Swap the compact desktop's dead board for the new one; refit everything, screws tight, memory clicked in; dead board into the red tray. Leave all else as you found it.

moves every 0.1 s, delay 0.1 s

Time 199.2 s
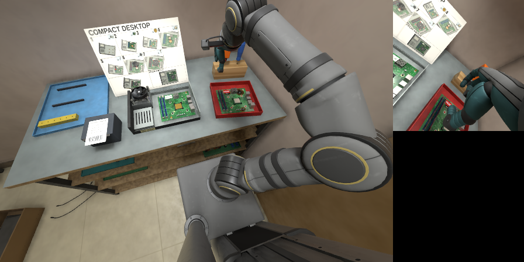C560 R523574365500600500491500600028t513512591i513567591m505537563e560547271

R542552515500499500500
R540554514500498500500e516509499
R540555514e515508502
R539556514e514508505
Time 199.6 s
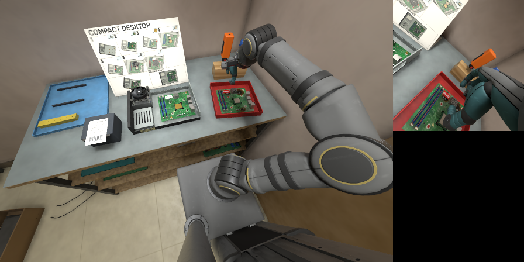C560 R537592370500600499490501599028t513512591i513567591m505537563e565550270

R538556514e512507508
R538556514501499499500e513508511
R533550512
R524540509
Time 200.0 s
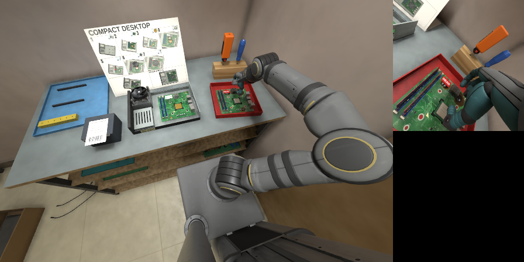C560 R550611375500600500488500599028t513512591i513567591m505537563e570553272

R514527505500499500500
hold
R502506501500500500500
hold
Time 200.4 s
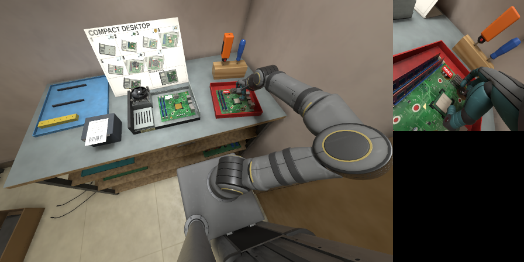C560 R555619376500600500487500599028t513512591i513567591m505537563e572555275

R500500501
hold
R500501501
R500507500
R500515500
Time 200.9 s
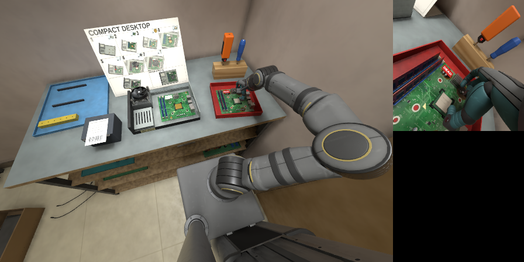C560 R555620376500600500488500599028t513512591i513567591m505537563e572555276

R500522500
R500525500
R500522500
R500515500
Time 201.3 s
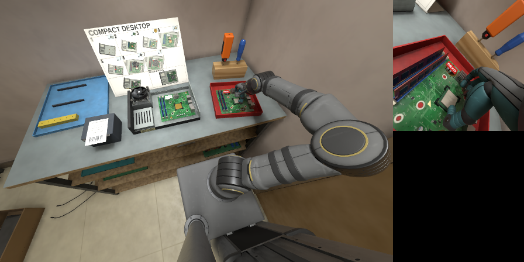C560 R555626376500600500488500599028t513512591i513567591m505537563e572555277

R500508500
R500504500
hold
hold
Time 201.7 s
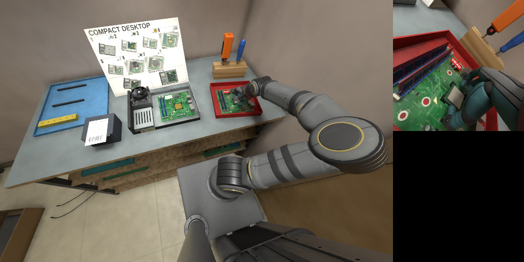C560 R555630376500600500488500599028t513512591i513567591m505537563e572555278

hold
R500501501
R500502501
R500503500
R500503500
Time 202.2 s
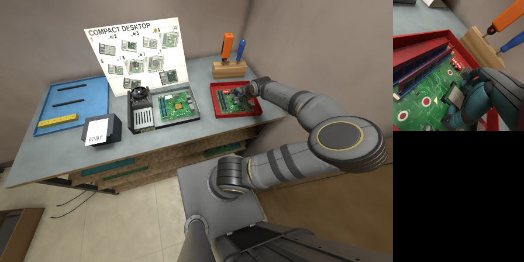C560 R555630376500600500488500599028t513512591i513567591m505537563e572555279

hold
hold
hold
hold
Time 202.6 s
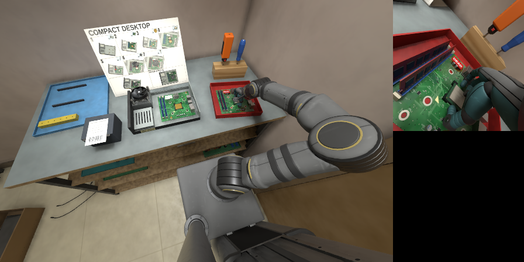C560 R555631376500600500488500599028t513512591i513567591m505537563e572555279

R500501501
hold
Rt499500500
Ri499501500
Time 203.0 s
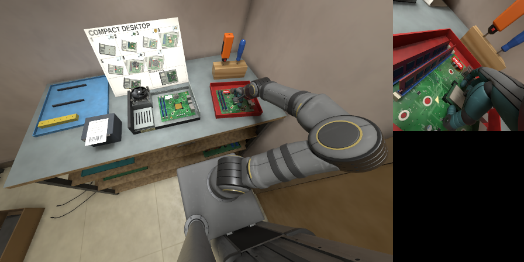C560 R555631376500600500488500599028t513511591i513567591m505537563e572555279

hold
Rt499499499
hold
hold
Rt501505500i500496500
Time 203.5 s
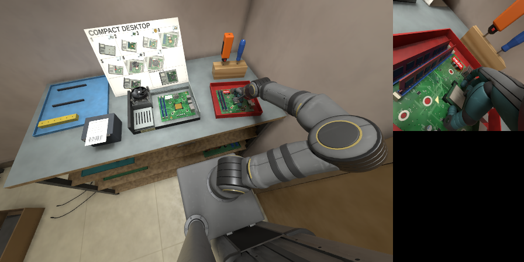C560 R555631376500600500488500599028t512511590i513567591m505537563e572555279

Ri501495500
R500501500
Ri500495500
Rt500497500i500495501
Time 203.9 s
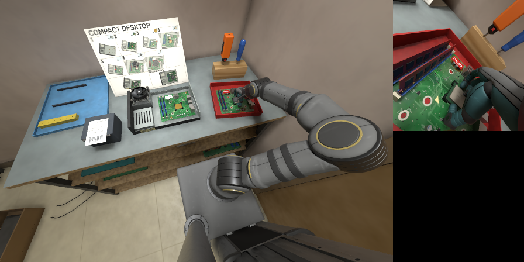C560 R555631376500600500488500599023t513515590i514563591m505537563e572555279

hold
Rt501500500i500499500m500500499
Rt500504500i500498499m500500497
hold
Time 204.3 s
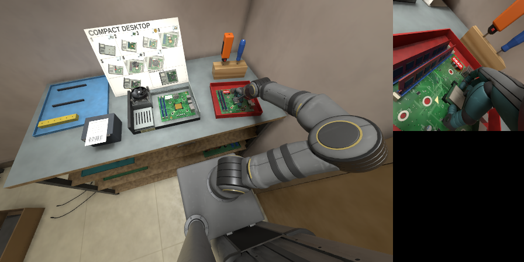C560 R555631376500600500488500599023t513513591i514561592m505537563e572555279

Rt500504499i500496499m500500497
Ri501496499m500500497
Rt501504499i501495499
Rm500500497
hold
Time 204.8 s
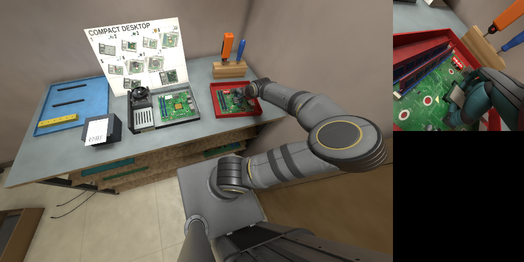C560 R555631376500600500488500599021t513515591i514561591m505537558e571555279

hold
Rt500503499m500500498
R499499501
R499498501
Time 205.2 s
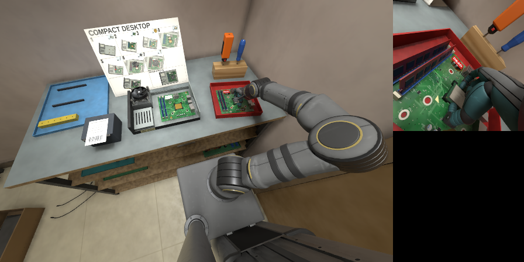C560 R555631376500600500488500599021t513515591i514561591m505537556e572555279

R499496501
R499494501
R500492500
R500491500m500501500
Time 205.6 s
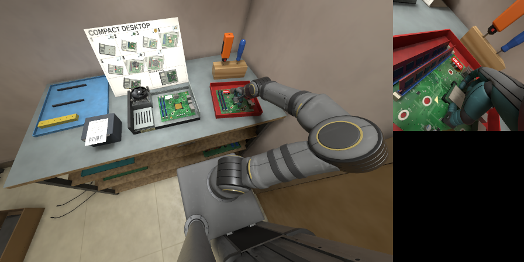C560 R555630376500600500488500599020t514516591i514560591m505537554e571554279

R500493500
hold
hold
hold
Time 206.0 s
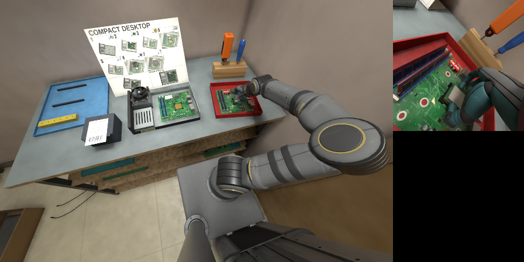C560 R555628376500600500488500599021t514516591i514561592m505538554e572555278

R500488501
R498477501
R488467499
R476465497500499500500
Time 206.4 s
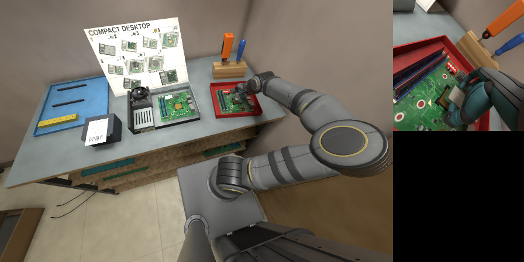C560 R555624376500600500488500599021t514516591i514561592m505538554e572554277

R461472496500498500500
R451480495500497500500e485490499
R445487494500496500500e483490502
R443490493500496500500e482490503
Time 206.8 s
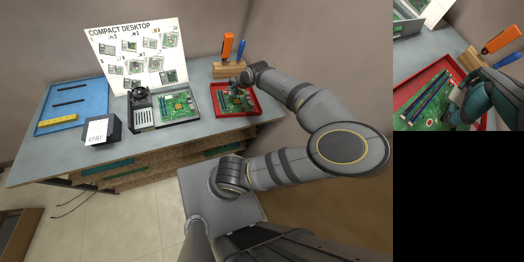C560 R542614375500600500486500599021t514516591i514561592m505538554e567551275

R442491493e481490505
R442490493500497500500e480490506
R442490493500496501500
R442490493499496501500
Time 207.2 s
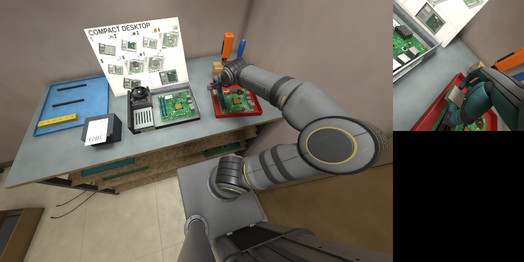C560 R523611372501600500482500598021t514516591i514561592m505538554e561548276

R442490493499496501500
R442491493500497500500
R443494493500497500500
R442499493500496500500
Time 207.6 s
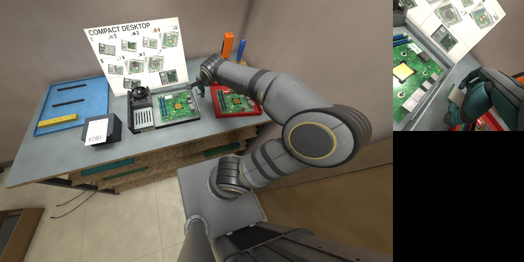C560 R503608369501600500478500598021t514516591i514561592m505538554e553545279

R443506494500496501500
R445513494500496501500
R455523495
R468530496500498500500
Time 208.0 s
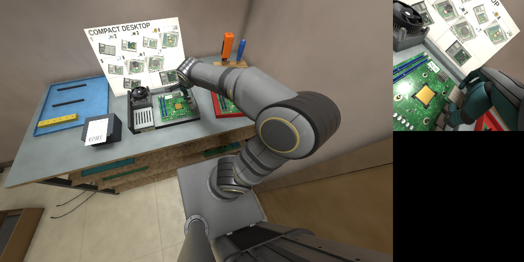C560 R484610367500600500474500597021t514516591i514561592m505538554e540542281

R482531498
R492526499
R498517500
hold
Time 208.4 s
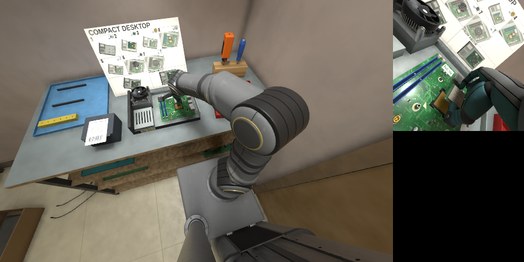C560 R478620366501600500473500596021t514516591i514561592m505538554e530542283

hold
hold
hold
R501511500499500501500
R501521499
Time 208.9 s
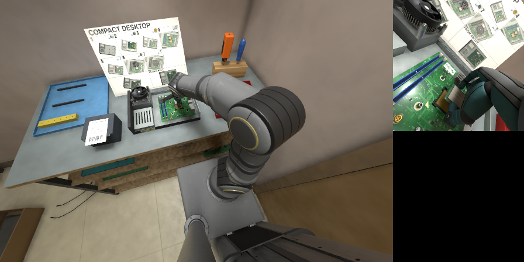C560 R478621366500600500473500596021t514516591i514561592m505538554e529542283

R501521499
R501512500499500500500
hold
hold
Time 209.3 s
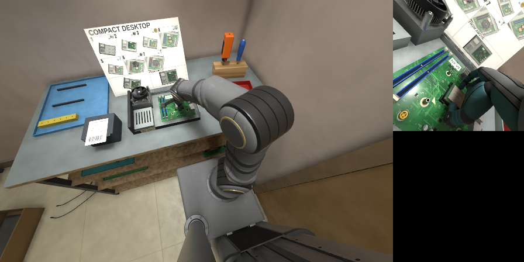C560 R478627365500600499473501596021t514516591i514561592m505538554e525542283

hold
hold
R500501500
R500502500
R500503499
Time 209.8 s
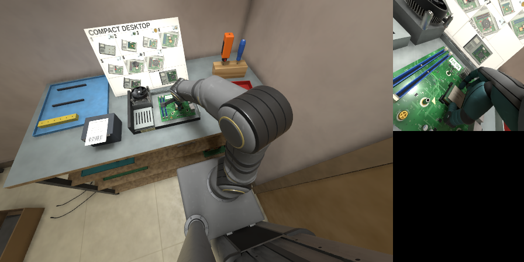C560 R478627365500600498473502596021t514516591i514561592m505538554e525542284

R501503500
hold
R501502501
hold
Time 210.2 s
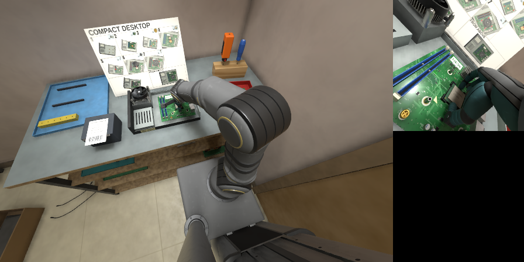C560 R478628365500600498473502596021t514516591i514561592m505538554e524542284

hold
hold
Ri500497499
Rt500501500i500499500
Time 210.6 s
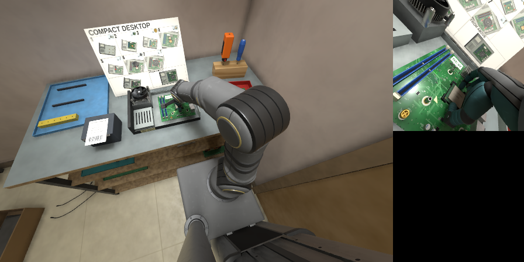C560 R478628365500600498473502596021t514516591i514561592m505538554e524542284

Rt500499500i500501500
Rt500498500i500501500
Rt500497500i500502500
Rt499496500i499505500m500500502
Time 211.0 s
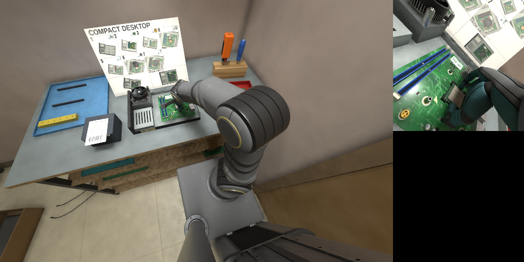C560 R478628365500600498473502596022t514515591i514562592m505538554e524542284

Ri499505500m500499504
Rm500500505
Rm500500505
Rm500500504
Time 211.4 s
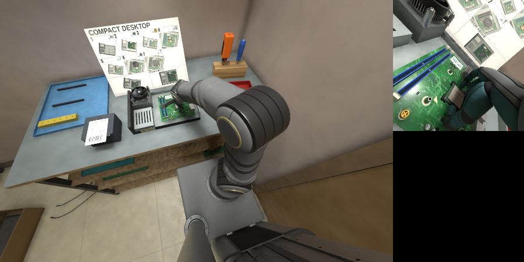C560 R478628365500600498473502596028t513511591i513567592m505537559e524542284

Rm500499503
hold
hold
R500487500
R500475500
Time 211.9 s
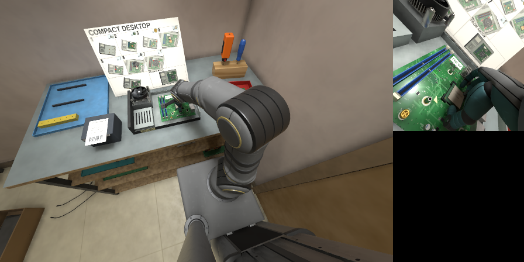C560 R478628365500600498473502596028t513511591i513567592m505536562e524542284

R501464500
R501464500
R501473501
hold
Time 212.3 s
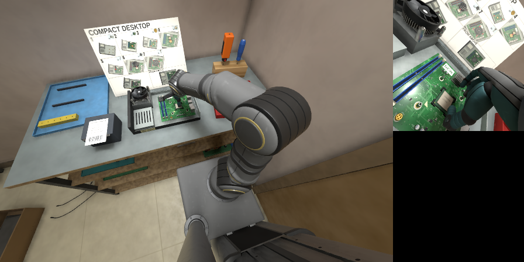C560 R478618365500600498473501596028t513511591i513567592m505536562e530541283

hold
hold
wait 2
Rt501499503i500503504m500500504
Rt501493509i501510510m499502517
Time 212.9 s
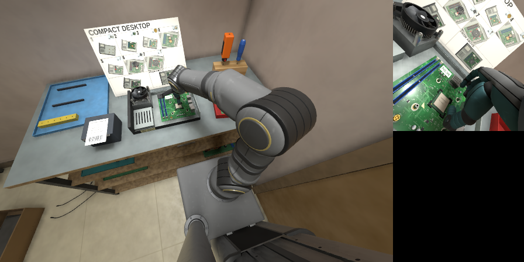C560 R478615365500600498473502596028t513511591i513567592m505536562e532541282

Rt502485512i502517512m499519535
Rt499481510i503516509m499547538
Rt500485504i504512503m499546526
Rt499492500i502504500m499533508
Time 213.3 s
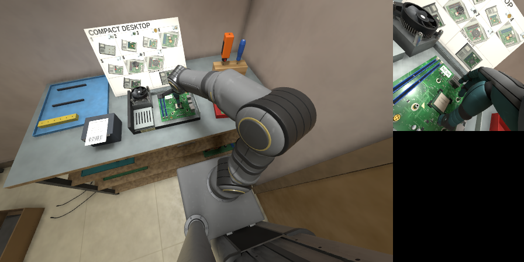C560 R478615365500600498473502596067t514495604i515586604m504563603e532541282

Ri502502500m500517500
hold
Rm500505500
hold
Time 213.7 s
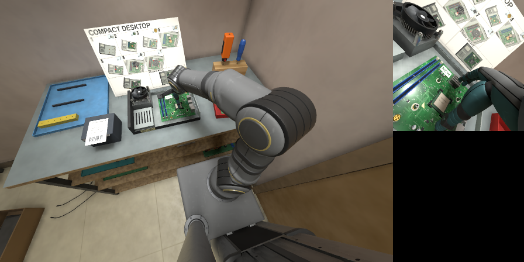C560 R478615365500600498473502596080t513490603i518589604m504588605e532541282

hold
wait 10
R500488500499496500500t500510501i500491501m500495500e509500502
R500476500499491500500t500515501i500486501m500489500
R500460501498484499500t499515501i500486501m500488500
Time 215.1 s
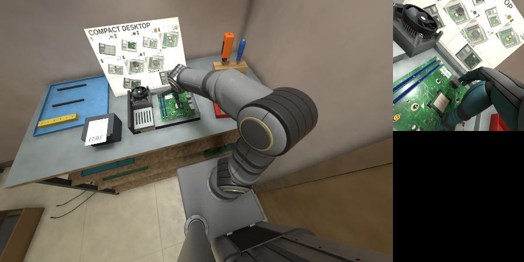C560 R478614365500600498471502596078t513495604i518584605m503587605e533541282

R501451501498480498500t499512500i500488500m500488500
R502446501497477498500t500512500i500488500m500488500
R504448501497476498500t500513500i500489500m500488500
R508456502497476499500t500512500i500488500m500488500e511503510
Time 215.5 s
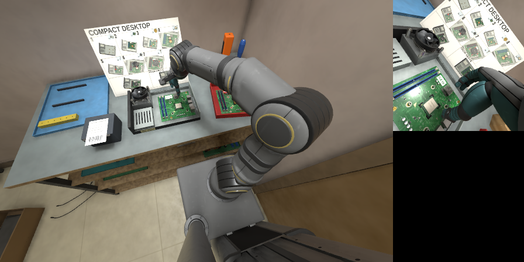C560 R478598365503600496450505587046t513511605i518568605m503571605e539542284

R513466503497476498500t500511500i500488500m500488500e511504512
R520479505498476498500t500510500i500488500m500488500
R527490506498476497500t500510500i500494500m500487500
R534503507498476497500t500504500i500494500m500494500
